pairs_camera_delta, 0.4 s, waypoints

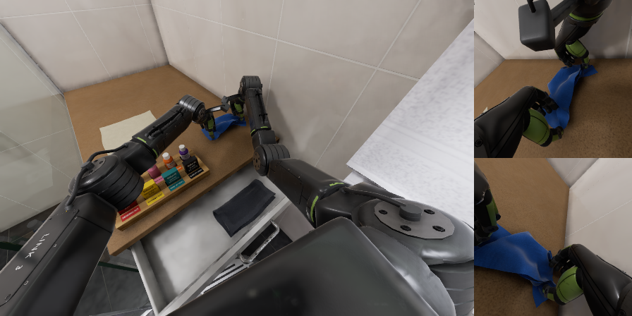R 7 -211 787, 12 58 80, -50 -66 56, 37, tips 15 21 124, 21 73 125, 4 73 126, -13 74 121, -27 75 109. L -109 -117 706, 12 61 78, 8 78 -62, 35, tips 15 -22 124, 21 -72 125, 4 -72 125, -13 -73 122, -28 -74 109. Base. Head -25 50. Camera 1326, 0 -64 -77

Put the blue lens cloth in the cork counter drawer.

R: position x=+0 y=+9 z=+10 grip=-1 thumb thumb_x=+0 thumb_y=+0 thumb_z=+0 index index_x=+0 index_y=+0 index_z=+0 middle middle_x=+0 middle_y=+0 middle_z=+0 ring ring_x=+0 ring_y=+0 ring_z=+0 little little_x=+0 little_y=+0 little_z=+0 | L: position x=+0 y=+9 z=+11 grip=+1 thumb thumb_x=+0 thumb_y=+0 thumb_z=+0 index index_x=+0 index_y=+0 index_z=+0 middle middle_x=+0 middle_y=+0 middle_z=+0 ring ring_x=+0 ring_y=+0 ring_z=+0 little little_x=+0 little_y=+0 little_z=+0 | base forward=+0 left=+0 turn_left=+0.0 | head pan=-0.2 tilt=+0.0
